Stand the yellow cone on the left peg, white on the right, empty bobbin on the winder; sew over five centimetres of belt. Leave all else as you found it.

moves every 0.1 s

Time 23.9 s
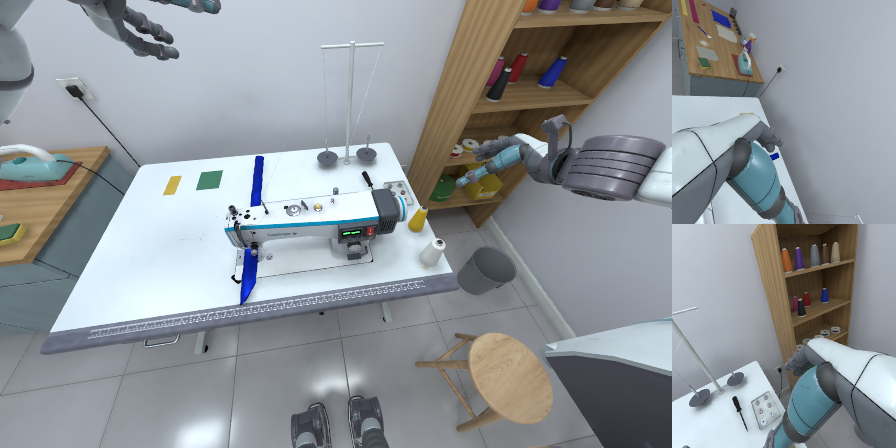C554 R590598362446574540560500580119t521486652i530630654m506630654e676528234 L437532374546543578586458472119t521514652i530370654m506370654e354556274 E490554

R500500500
hold
R500504501t500503501i500497501m500496500
R500510502t500506501i500493501m500493500
R499521503t500510501i500490501m500490500
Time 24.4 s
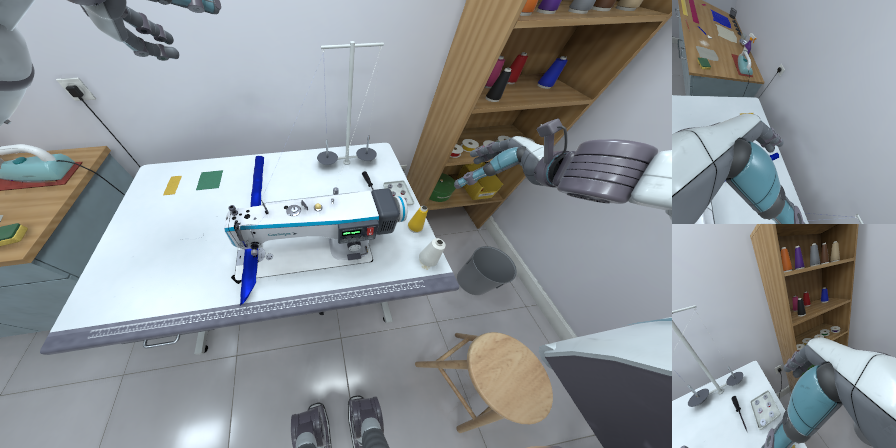C554 R590600363446574540559500580113t522491653i530624655m506625654e676529235 L437532374546543578586458472119t521514652i530370654m506370654e354556275 E490554

R498535505t500511501i500490500m500490500
R497547506t500511500i500491500m500489500
R496553507499500500500t500510500i500490500m500489500
R497555508t500510500i500490500m500489500
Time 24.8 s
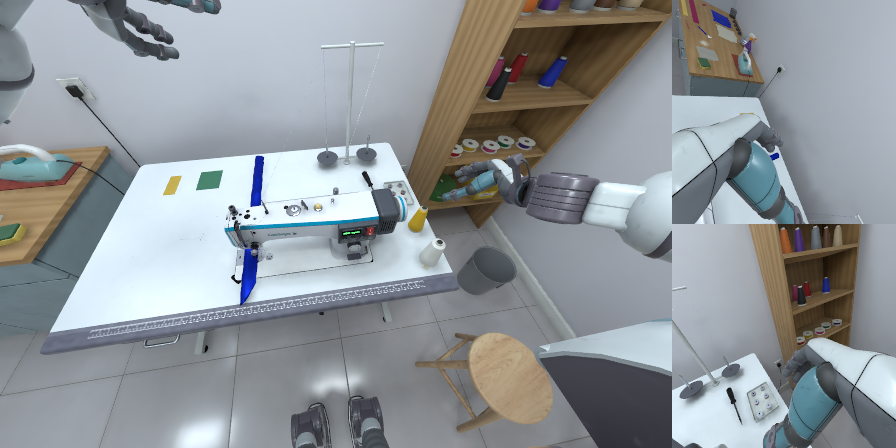C554 R589620365446574539559501581086t522505653i530611655m506611654e675536243 L437532374546543578586458472119t521514652i530370654m506370654e354556275 E490554

R497556507t500503500i500499500m500499500
R496554507t500514500i500492500m500496500
R496550506t500501500i500498500
R497541505t500502500i500497500m500495500
